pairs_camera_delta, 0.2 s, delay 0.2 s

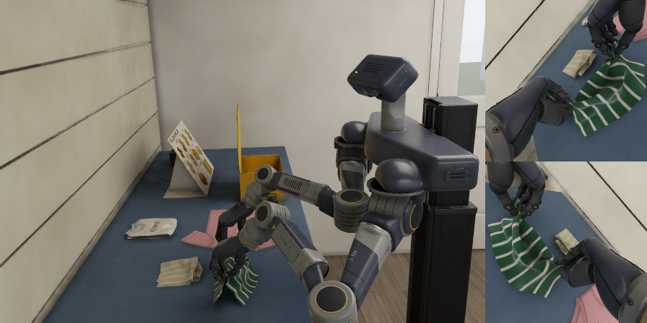R -34 258 1427, -6 97 25, -94 3 -35, 2, tips 16 41 123, 21 56 125, 4 59 125, -13 52 122, -28 54 109. L -37 306 1265, -5 94 32, 92 17 -34, 2, tips 16 -41 122, 21 -57 124, 4 -60 124, -13 -56 122, -27 -58 109. Base. Camera 728, -4 -96 -29

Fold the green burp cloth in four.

R: position x=-38 y=-42 z=-12 rotation rx=-0.9 ry=-2.2 rz=+1.6 grip=-2 thumb thumb_x=+0 thumb_y=+7 thumb_z=-2 index index_x=+0 index_y=-6 index_z=-2 middle middle_x=+0 middle_y=-2 middle_z=-1 ring ring_x=+0 ring_y=+1 ring_z=+0 | L: position x=-37 y=-41 z=-14 rotation rx=+0.9 ry=+1.1 rz=+2.6 grip=-2 thumb thumb_x=+0 thumb_y=-6 thumb_z=-2 index index_x=+0 index_y=+5 index_z=-1 middle middle_x=+0 middle_y=+0 middle_z=-1 ring ring_x=+0 ring_y=+0 ring_z=+0 little little_x=+0 little_y=+0 little_z=+0 | base forward=+0 left=+0 turn_left=+0.0
